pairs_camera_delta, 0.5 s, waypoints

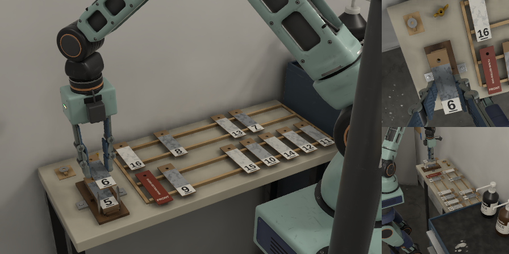R -198 78 1118, 1 85 52, 88 -25 40, 35. Base. Camera 738, -1 -86 -51

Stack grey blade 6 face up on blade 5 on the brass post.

position x=+1 y=+8 z=+5 rotation rx=+0.0 ry=-0.4 rz=-0.3 grip=-9 | base forward=+0 left=+0 turn_left=+0.0
